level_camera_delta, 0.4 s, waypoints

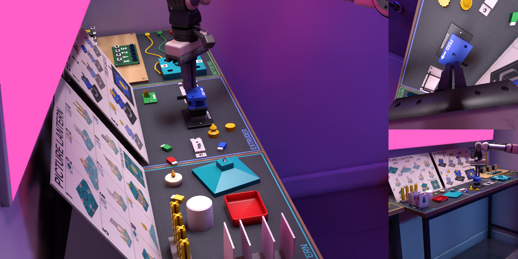R -56 674 1463, -1 100 -1, -62 -1 -78, 7. Camera 763, -3 48 88, 100 7 0

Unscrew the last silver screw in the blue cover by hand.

R501500504501387500493
